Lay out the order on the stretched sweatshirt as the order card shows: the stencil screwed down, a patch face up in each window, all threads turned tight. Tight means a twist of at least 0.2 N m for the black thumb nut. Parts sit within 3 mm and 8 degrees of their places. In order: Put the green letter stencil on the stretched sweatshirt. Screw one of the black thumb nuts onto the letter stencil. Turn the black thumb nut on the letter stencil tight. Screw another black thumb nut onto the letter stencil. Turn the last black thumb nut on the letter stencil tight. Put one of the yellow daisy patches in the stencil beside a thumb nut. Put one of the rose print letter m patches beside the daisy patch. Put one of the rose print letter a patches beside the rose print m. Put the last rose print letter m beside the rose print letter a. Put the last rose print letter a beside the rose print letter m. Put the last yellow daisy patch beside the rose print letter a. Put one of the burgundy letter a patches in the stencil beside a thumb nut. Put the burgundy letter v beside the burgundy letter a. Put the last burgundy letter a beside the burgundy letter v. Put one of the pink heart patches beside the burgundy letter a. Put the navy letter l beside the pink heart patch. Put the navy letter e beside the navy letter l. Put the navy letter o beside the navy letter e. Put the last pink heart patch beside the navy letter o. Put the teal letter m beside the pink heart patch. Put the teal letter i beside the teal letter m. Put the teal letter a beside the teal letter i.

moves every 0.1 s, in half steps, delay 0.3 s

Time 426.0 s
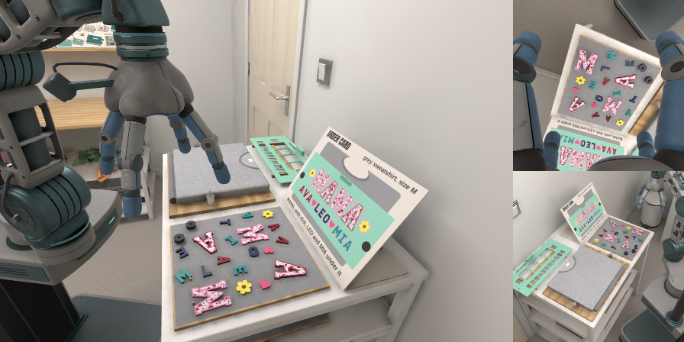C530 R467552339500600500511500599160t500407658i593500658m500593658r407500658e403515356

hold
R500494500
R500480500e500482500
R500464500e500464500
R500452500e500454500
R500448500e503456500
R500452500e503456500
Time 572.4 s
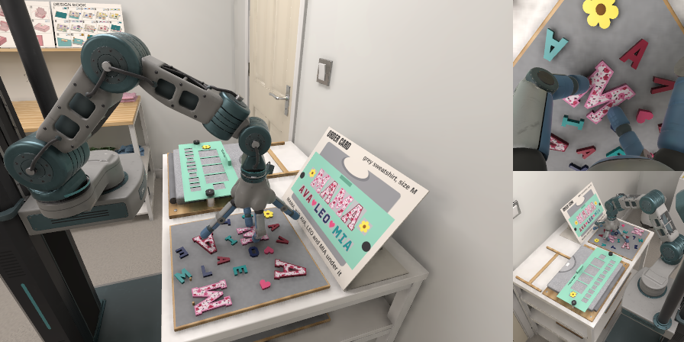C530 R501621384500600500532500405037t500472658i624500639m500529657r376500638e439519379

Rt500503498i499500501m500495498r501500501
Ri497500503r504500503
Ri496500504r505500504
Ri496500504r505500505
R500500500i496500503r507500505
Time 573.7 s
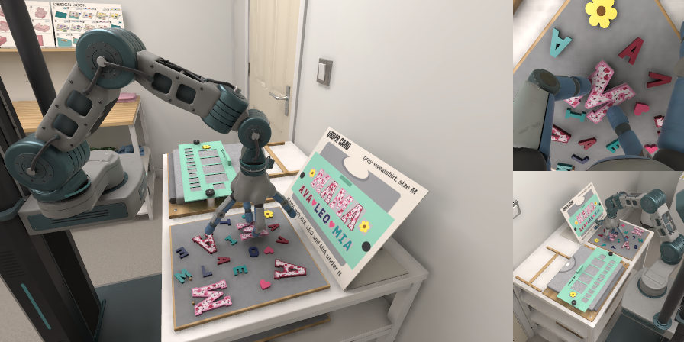C530 R501615384500600500532500405034t500475657i613500647m500528657r388500647e437517379

R452472608
R444490626500502500500e468488539
R439496633e477494543
R438498634e486496545
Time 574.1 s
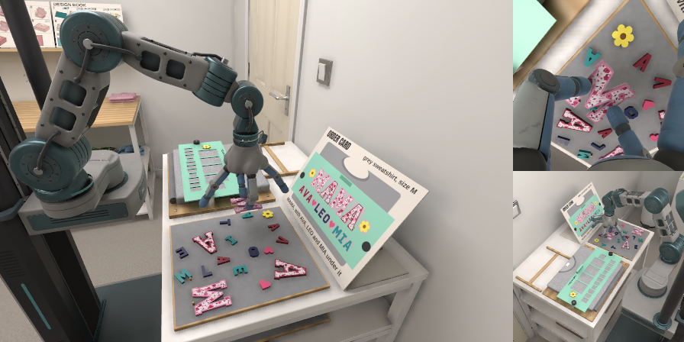C530 R495603398500600500532500405034t500475657i612500648m500528657r388500647e430511383

R439500636501500501500e492498545
R439500636
R439500636501500501500
R441500634
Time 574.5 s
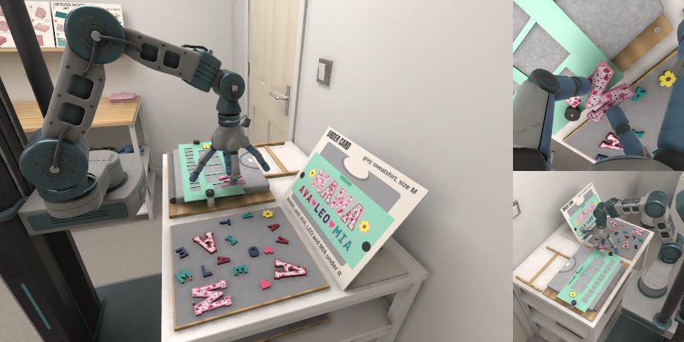C530 R483602426501600499531499405034t500475657i612500648m500528657r388500647e425508392

R439500636501500501500
R439500633e511518569
R440502630e509524573
R449506616
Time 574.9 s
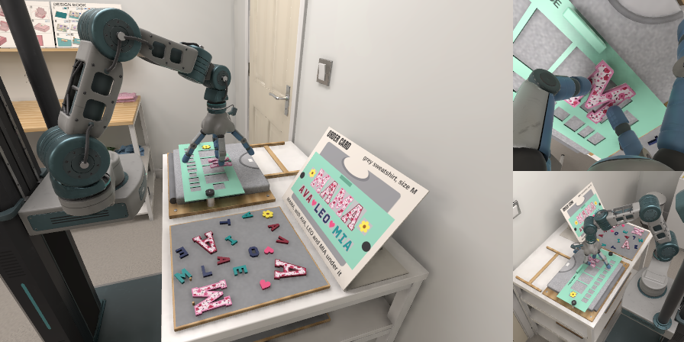C530 R470602455500600499530499405034t500475657i612500648m500528657r388500647e426509403

R458516594
R471526566503502500500
R483530537
R493526517
